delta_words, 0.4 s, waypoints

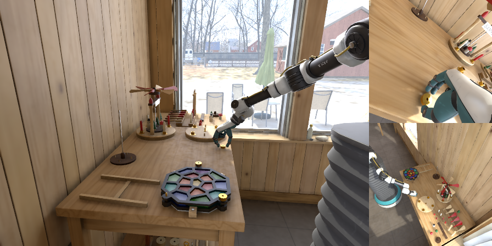R 205 467 1152, 0 100 0, -97 0 23, 32, tips 15 23 124, 24 68 126, 6 70 125, -9 40 66, -21 39 59. Base. Camera 489, 0 29 96, 100 0 0

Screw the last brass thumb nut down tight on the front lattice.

R left 1 down 4 tipaway 0 close 11t500503500i500494500m500492500r500500500l500500500 B500500500
